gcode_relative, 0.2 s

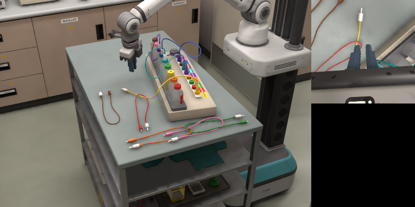R 727 93 149, -8 -19 -98, -74 -64 19, 11. Base. Camera 1173 1487 924, -30 -78 -55, -92 38 -3

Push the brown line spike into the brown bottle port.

G91 G1 X36.3 Y-17.0 Z-19.5 A-5.2 B-6.3 C-3.1 S39.0
